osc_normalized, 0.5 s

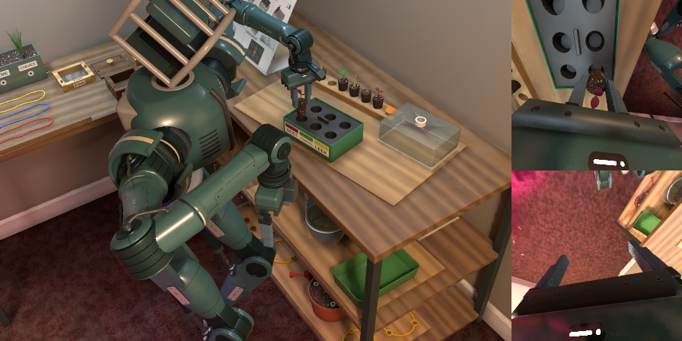R 344 -235 301, 0 0 -100, 0 100 0, 110. L 229 403 140, 0 0 -100, -71 -70 0, 33. Base. Camera 617 -1012 1191, -27 69 -67, 95 31 -7

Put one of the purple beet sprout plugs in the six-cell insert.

[0.000, 0.000, 0.000, 0.000, 0.000, 0.000, -1.00, 0.009, 0.003, -0.284, -0.012, 0.003, 0.013, 0.42, 0.000, 0.000, 0.000]
